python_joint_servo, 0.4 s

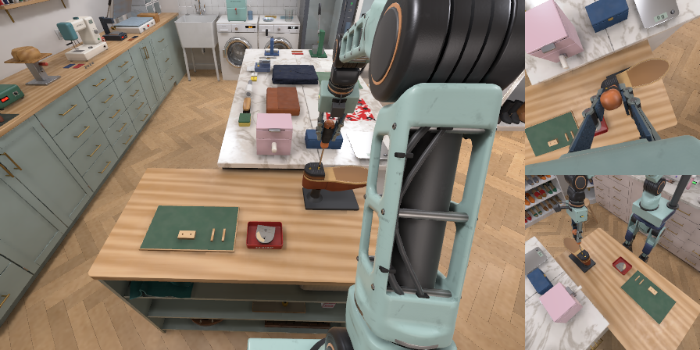R joints 2 26 -5 86 1 51 1, 634 -63 342, 29 -5 -96, -12 -99 2, 32. Torso joints 445. Base. Camera 1 136 765, 72 1 -69, 2 -100 0
arm.servo_j([0.027, 0.457, -0.088, 1.496, 0.016, 0.895, 0.014])
arm.gripper.move(0.032)
torso.move(0.445)
base.move(0.000, 0.000, 0.000)

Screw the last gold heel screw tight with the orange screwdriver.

arm.servo_j([-0.213, 0.575, -0.331, 1.345, -0.033, 1.062, 0.903])
arm.gripper.move(0.000)
